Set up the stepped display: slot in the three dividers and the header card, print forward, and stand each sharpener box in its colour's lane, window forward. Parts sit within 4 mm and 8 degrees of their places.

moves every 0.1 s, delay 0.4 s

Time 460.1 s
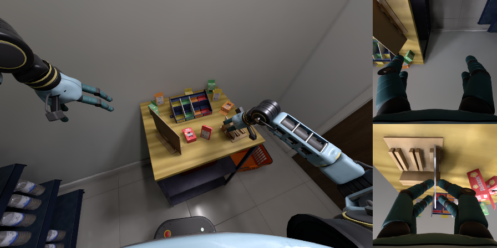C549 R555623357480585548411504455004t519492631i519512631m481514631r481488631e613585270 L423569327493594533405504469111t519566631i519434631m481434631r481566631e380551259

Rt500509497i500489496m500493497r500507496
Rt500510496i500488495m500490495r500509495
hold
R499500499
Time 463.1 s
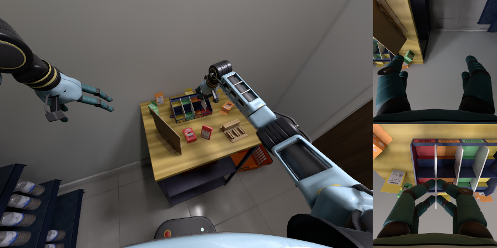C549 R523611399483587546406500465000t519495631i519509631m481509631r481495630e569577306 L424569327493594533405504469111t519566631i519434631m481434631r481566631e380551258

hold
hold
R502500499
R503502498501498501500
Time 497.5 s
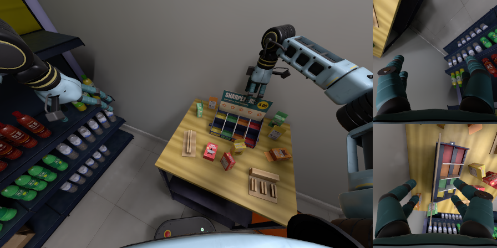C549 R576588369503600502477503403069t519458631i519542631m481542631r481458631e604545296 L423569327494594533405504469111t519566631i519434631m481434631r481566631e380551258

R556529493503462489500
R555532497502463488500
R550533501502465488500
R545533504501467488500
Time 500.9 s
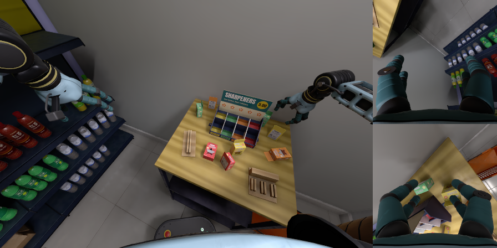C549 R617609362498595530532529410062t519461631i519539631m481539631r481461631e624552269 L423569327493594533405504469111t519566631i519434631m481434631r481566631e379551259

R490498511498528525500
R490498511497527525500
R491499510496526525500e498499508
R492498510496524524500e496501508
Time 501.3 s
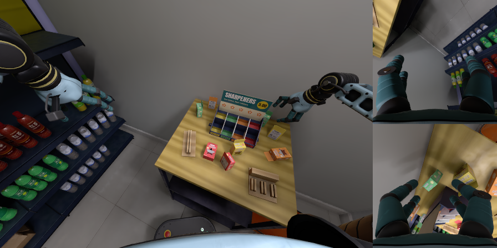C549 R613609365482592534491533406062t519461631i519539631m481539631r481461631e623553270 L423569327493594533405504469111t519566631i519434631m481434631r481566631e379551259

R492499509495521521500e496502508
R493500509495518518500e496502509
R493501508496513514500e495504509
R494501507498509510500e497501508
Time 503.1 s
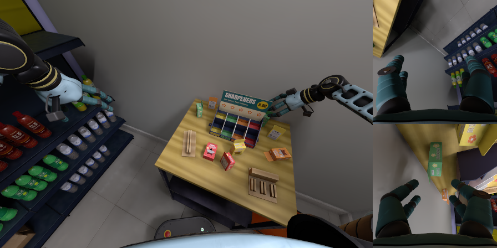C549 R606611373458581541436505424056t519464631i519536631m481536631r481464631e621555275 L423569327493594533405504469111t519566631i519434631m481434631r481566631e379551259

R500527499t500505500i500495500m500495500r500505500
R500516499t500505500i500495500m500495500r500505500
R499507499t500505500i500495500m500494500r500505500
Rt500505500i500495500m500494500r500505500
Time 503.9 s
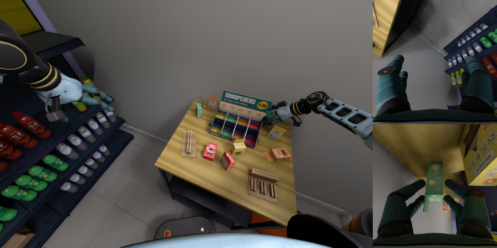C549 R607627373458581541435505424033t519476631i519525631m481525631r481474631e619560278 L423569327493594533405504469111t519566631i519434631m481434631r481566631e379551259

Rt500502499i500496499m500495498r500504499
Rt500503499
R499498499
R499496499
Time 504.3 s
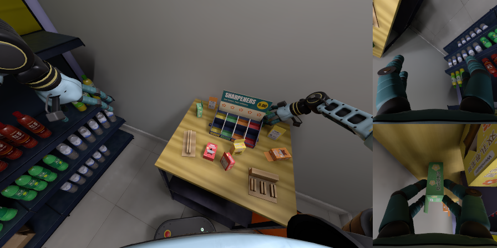C549 R606627373458581541435505424026t519480631i519522631m481521632r481479632e619560278 L423569327493594533405504469111t519566631i519434631m481434631r481566631e379551259

R499490499
R500483499m500496499
R500473499
R499462499
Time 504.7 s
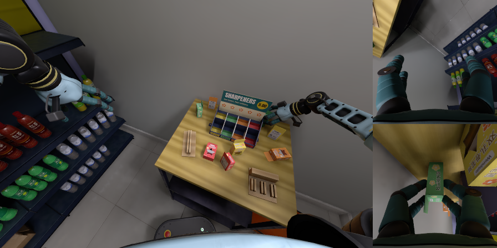C549 R606627373458581541435505424026t518480631i519522631m481521631r481479631e619560278 L423569327493594533405504469111t519566631i519434631m481434631r481566631e379551259

R498454498
R498447498
R496444498
R493442499
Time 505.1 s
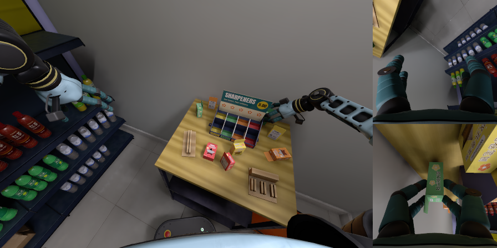C549 R606621373458581541435505424026t518480631i519522631m481521631r481479631e619558277 L423569327493594533405504469111t519566631i519434631m481434631r481566631e379551259

R486441499500499500500
R478440499500498500500
R468442499500497500500
R458444499500496500500
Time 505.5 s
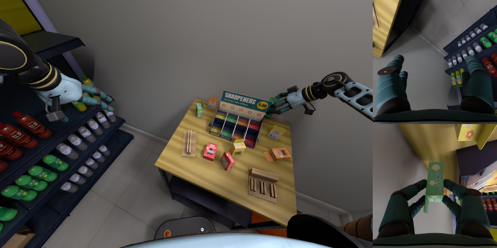C549 R606602373458581541435505424026t518480631i519522631m481521631r481479631e621553274 L423569327493594533405504469111t519566631i519434631m481434631r481566631e379551259

R449450499500495500500
R440457499500495500500e491488515
R434467499500495500500e489489519
R429478498500495500500e488490519
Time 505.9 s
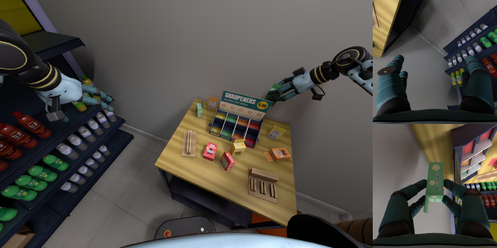C549 R597583373457581540437505423026t518480631i519522631m481521631r481479631e621549275 L423569327493594533405504469111t519566631i519434631m481434631r481566631e379551259

R426490498500494501500
R424501498500494501500
R425513498500494501500
R428523498500495501500
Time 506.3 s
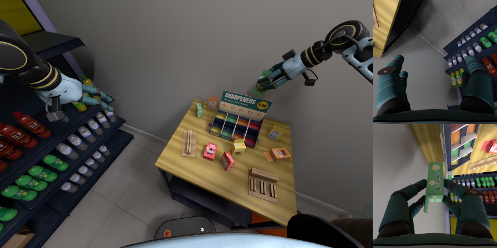C549 R579572373456581538441505420026t518480631i519522631m481521631r481479631e619547279 L423569327493594533405504469111t519566631i519434631m481434631r481566631e379551259

R432534498500495501500
R437543498500495501500
R443551498500495500500
R450559498500495500500e479515521
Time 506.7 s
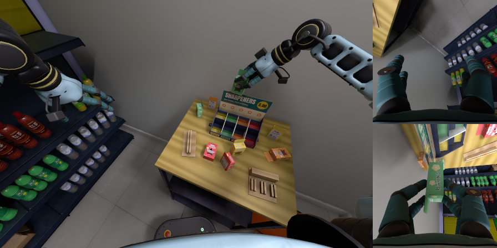C549 R555573373454581535446505416026t518480631i519522631m481521631r481479631e614545286 L423569327493594533405504469111t519566631i519434631m481434631r481566631e380551259

R458565498500495501500
R467570498500495501500
R475569499501495501500
R483565499501496501500
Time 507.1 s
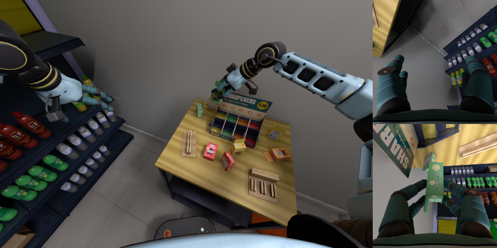C549 R532589372451582531451504413026t518480631i519522631m481521631r481479631e606550295 L423569327493594533405504469111t519566631i519434631m481434631r481566631e380551259

R490554499501497500500
R495541499
R499525499
R500513498
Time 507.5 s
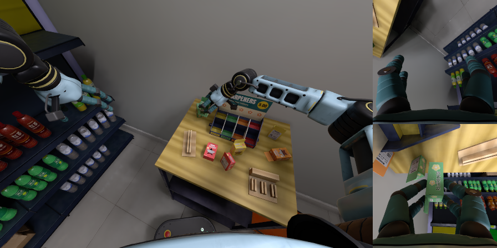C549 R523609372449581529456504410026t518480631i519522631m481521631r481479631e602555298 L423569327493594533405504469111t519566631i519434631m481434631r481566631e380551259

R501504499500500500500
hold
hold
hold
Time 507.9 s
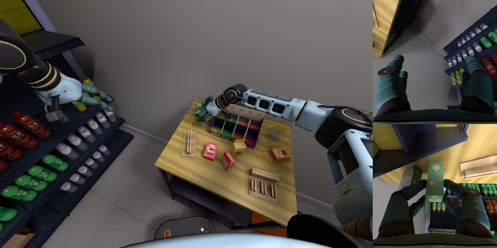C549 R520622372449581528457504410026t518480631i519522631m481521631r481479631e598562300 L423569327493594533405504469111t519566631i519434631m481434631r481566631e380551258

hold
hold
R501500499
R502500499
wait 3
R500501498
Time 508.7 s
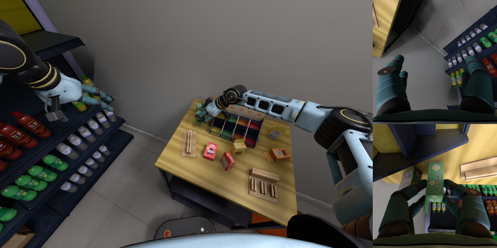C549 R521622372449581528458504410026t518480631i519522631m481521631r481479631e598562300 L423569327493594533405504469111t519566631i519434631m481434631r481566631e380551259

R500503499501499499500
R500506499
R500509499501498499500
R500510499501499499500
R499509499501499499500
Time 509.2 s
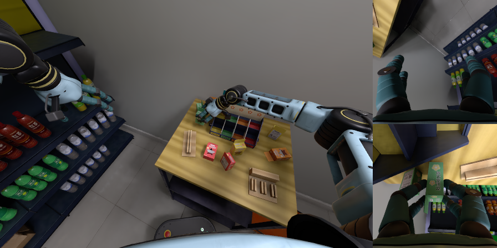C549 R521623372449581528458504410026t518480631i519522631m481521631r481479631e598562300 L423569327493594533405504469111t519566631i519434631m481434631r481566631e380551259

R500506499
R500504499
hold
hold
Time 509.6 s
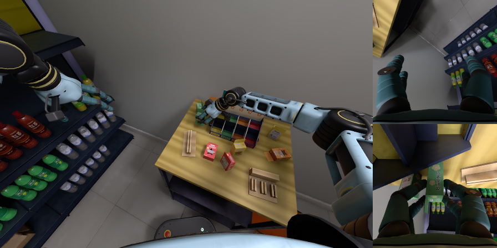C549 R521625372449581528459505409026t518480631i519522631m481521631r481479631e598563300 L423569327493594533405504469111t519566631i519434631m481434631r481566631e380551259

hold
Rt500501499i500498499m500498499r500502499
Rt500501500i500501500m500501500r500501500
Rt500498500i500502500m500502500r500498500
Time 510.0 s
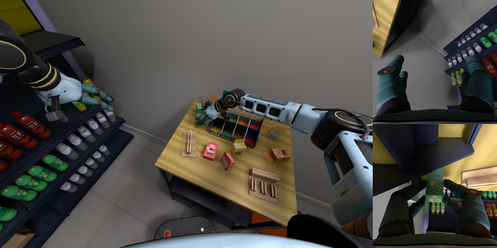C549 R521627372449582528459506409026t518480631i519522631m481521631r481479631e597564300 L423569327493594533405504469111t519566631i519434631m481434631r481566631e380551259

Rt500496500i500504500m500504500r500496500
Rt500489500i500510500m500510500r500490500
Rt500491500i500507500m500508500r500492500
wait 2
R500497499
R500494499
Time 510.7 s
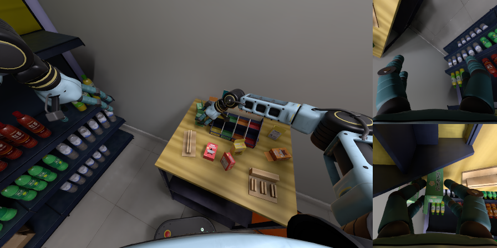C549 R521627372450582528459506409036t518475631i519526631m481525631r481474631e597564300 L423569327493594533405504469111t519566631i519434631m481434631r481566631e380551259

R500486499
R500477499500500499500
R500468500501501497500
R499463500501502492500
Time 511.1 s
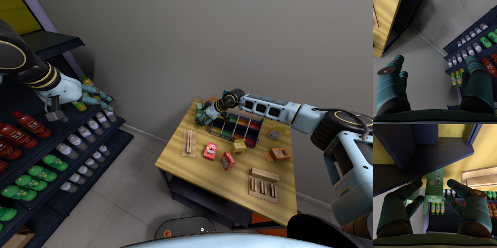C549 R521627372450582528459506409045t518469631i519531631m481530631r481469631e597564300 L423569327493594533405504469111t519566631i519434631m481434631r481566631e380551259

R498464499502504486500e492471509
R496469498503506478500e483469513
R496476497504508474500e475470516
R497482497505509472500
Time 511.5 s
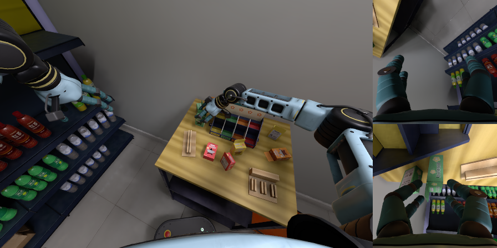C549 R521620372451582529459507409045t518469631i519531631m481530631r481469631e598561300 L423569327493594533405504469111t519566631i519434631m481434631r481566631e380551259

R498489497505508475500
R500494498504506481500
R500498499503504488500
R501499499
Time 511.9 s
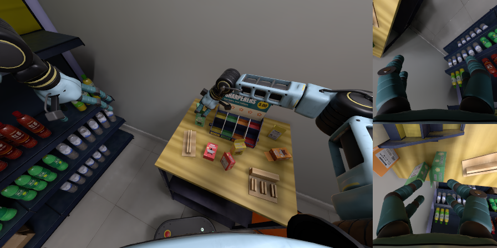C549 R520610372473590534456520412045t518469631i519531631m481530631r481469631e594552304 L423569327493594533405504469111t519566631i519434631m481434631r481566631e380551259

hold
R501499498500500499500
hold
hold
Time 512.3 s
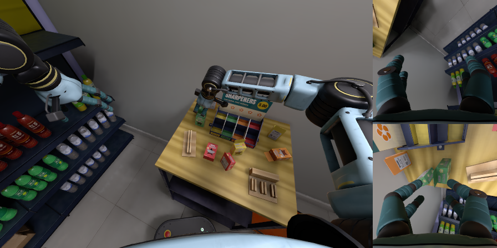C549 R520609372495592539456533417045t518469631i519531631m481530631r481469631e587547307 L423569327493594533405504469111t519566631i519434631m481434631r481566631e380551258

R500505499
R500511500
R500522500
R501529500
R501533499
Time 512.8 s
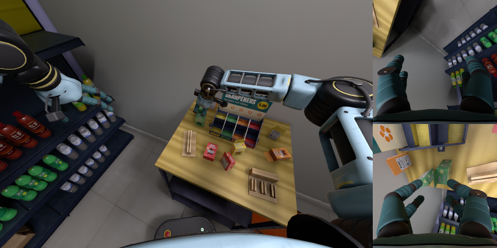C549 R520609372496592539456534417045t518469631i519531631m481530631r481469631e586547308 L423569327493594533405504469111t519566631i519434631m481434631r481566631e380551258

R501531499
R501524498
R501515499
R501507499
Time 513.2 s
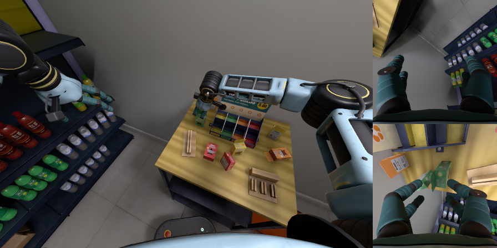C549 R520614372496592539456534417045t518469631i519531631m481530631r481469631e585549308 L423569327493594533405504469111t519566631i519434631m481434631r481566631e380551259

hold
hold
hold
Rt500505500i500495500m500495500r500505500
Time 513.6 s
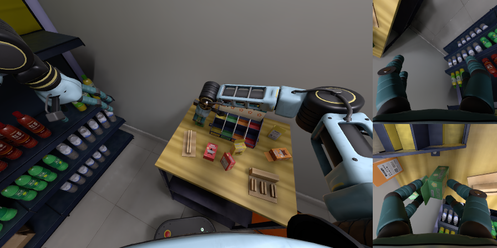C549 R520624372496592539456534417045t518469631i519531631m481530631r481469631e584553308 L423569327493594533405504469111t519566631i519434631m481434631r481566631e380551258

hold
Rt500505500i500495500m500495500r500506500
Rt500505500i500495500m500495500r500506500
Rt500505500i500495500m500495500r500506500
Rt500505500i500495500m500495500r500506500
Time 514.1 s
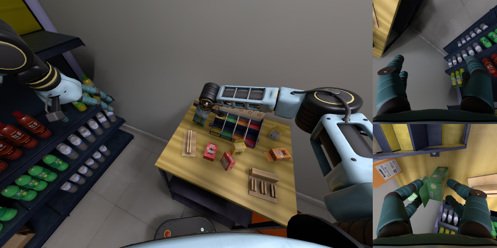C549 R520624372496592539456534417041t518472631i519529631m481529631r481471631e584554308 L423569327493594533405504469111t519566631i519434631m481434631r481566631e380551258

Rt500505500i500495500m500495500r500506500
Rt500502500i500496499m500496499r500505499
Rt500501499i500495498r500504498
R500497499
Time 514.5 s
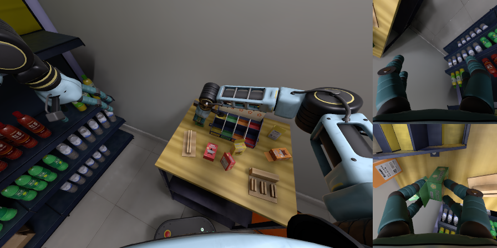C549 R520624372496592539456534417029t518478631i519523631m481523631r481478632e584554308 L423569327493594533405504469111t519566631i519434631m481434631r481566631e380551258

R500493499t500502499i500496499
R502484496
R504475493
R509465487
R516458480499500500500e523479489
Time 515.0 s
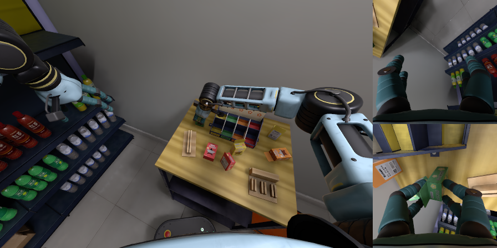C549 R520624372496592539456534417028t518478631i519522631m481523631r481479631e584553308 L423569327493594533405504469111t519566631i519434631m481434631r481566631e380551258

R526456473e532478483
R535459467498500501500e540481476
R546468465498500501500e547488468
R554478466e549495462
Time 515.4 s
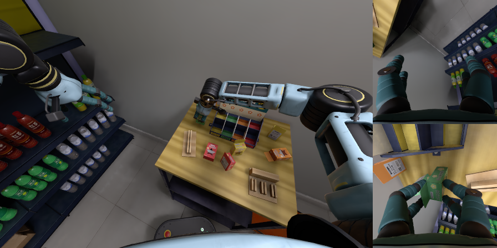C549 R522616370496592539456534417028t518478631i519523631m481523631r481479631e589549306 L423569327494594533405504469111t519566631i519434631m481434631r481566631e380551258

R556492471498500500500e546502460
R554503477497499500500e538505462
R545511484
R534514489
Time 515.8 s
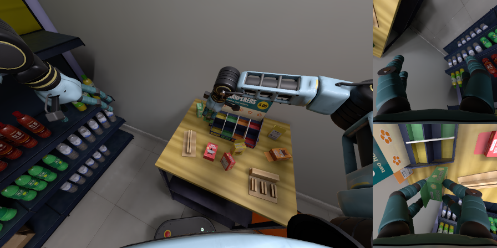C549 R533603360495592539456533416028t518478631i519523631m481523631r481479631e603544297 L423569327494594533405504469111t519566631i519434631m481434631r481566631e380551259

R521513493
R511510497
hold
R501502499
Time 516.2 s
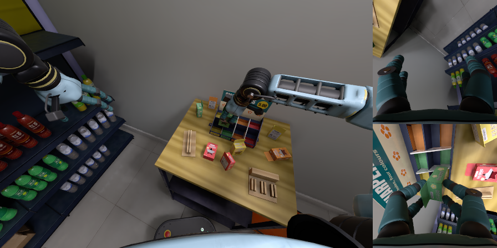C549 R550603353494593537457531415028t518478631i519523631m481523631r481479631e614545286 L423569327493594533405504469111t519566631i519434631m481434631r481566631e380551259

hold
hold
hold
R500501499
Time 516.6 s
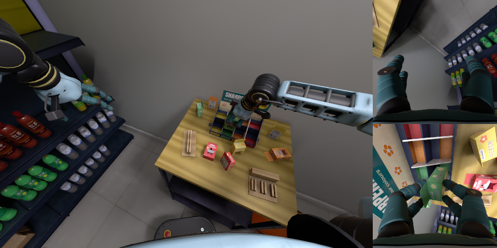C549 R554606352494593536457530415028t518478631i519523631m481523631r481479631e616546284 L423569327493594533405504469111t519566631i519434631m481434631r481566631e380551259

R500502499
R500507500
R500513500
R500521500
R500526499500501499500
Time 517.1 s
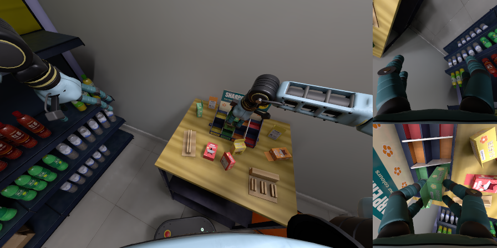C549 R554607352495593536457530415028t518478631i519523631m481523631r481479631e616546284 L423569327493594533405504469111t519566631i519434631m481434631r481566631e380551259

R501526499
R500524499
R500519499
R500515499
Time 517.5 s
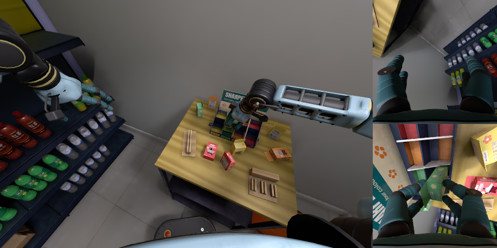C549 R554613352495593536457530415028t518478631i519523631m481523631r481479631e615548285 L423569327493594533405504469111t519566631i519434631m481434631r481566631e380551259

R500511498
R501507499
R500504499
hold
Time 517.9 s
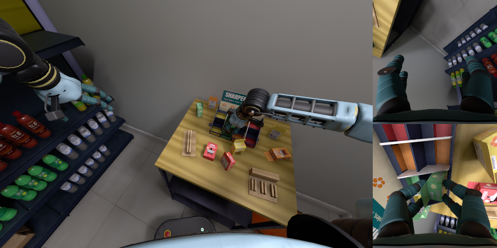C549 R554619352496593536456530415028t518478631i519523631m481523631r481479631e614550286 L423569327493594533405504469111t519566631i519434631m481434631r481566631e380551259

hold
hold
Rt500501500i500498500m500498500r500502500
Rt500501500i500501500m500501500r500501500
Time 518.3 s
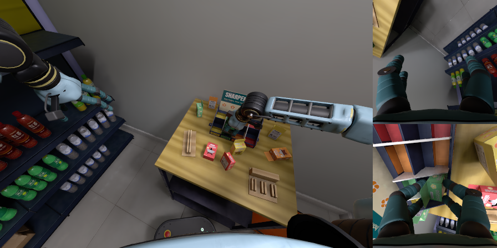C549 R554622352496593536456531415028t518478631i519523631m481523631r481479631e614551286 L423569327493594533405504469111t519566631i519434631m481434631r481566631e380551259

Rt500498500i500502500m500502500r500498500
Rt500496500i500504500m500504500r500496500
Rt500489500i500510500m500511500r500489500
Rt500484500i500516500m500516500r500483500
Ri500513500m500513500r500486500
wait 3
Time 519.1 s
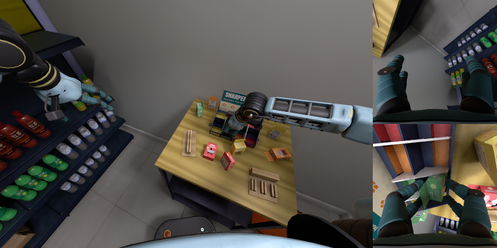C549 R554622352496593536456530415049t518467631i519532632m481532632r481469631e614551286 L423569327493594533405504469111t519566631i519434631m481434631r481566631e380551259

R501498499
R501495499
R502489498
R504480496
R510472492
